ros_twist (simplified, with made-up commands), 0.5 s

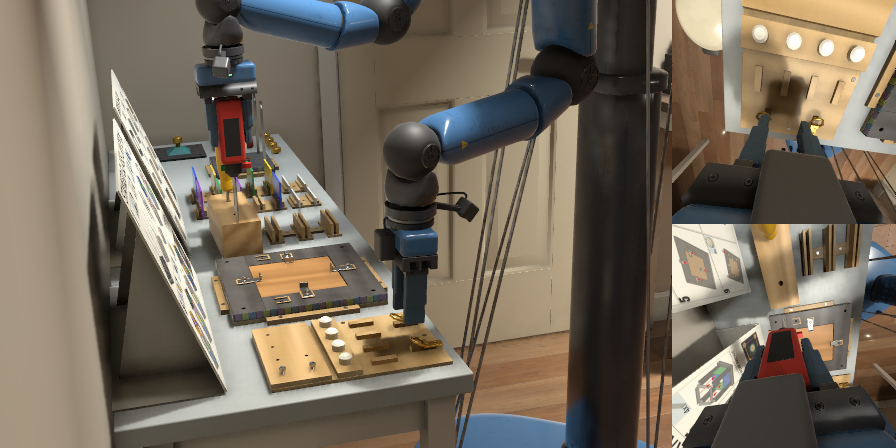R 553 2 232, 0 0 -100, -99 -15 0, 46. L 323 366 60, 4 0 -100, 12 -99 1, 40. Base. Camera 525 1508 585, -9 -94 -33, -99 11 -5

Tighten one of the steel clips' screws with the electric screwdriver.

right_twist: {linear: {x: -0.008, y: 0.221, z: -0.073}, angular: {x: 0.00, y: 0.00, z: 0.02}}
right_gripper: {position: 0.037}
left_twist: {linear: {x: -0.011, y: 0.044, z: -0.012}, angular: {x: -0.02, y: 0.05, z: 0.00}}
left_gripper: {position: 0.040}
cmd_vel: {linear: {x: 0.000, y: 0.000}, angular: {z: 0.000}}
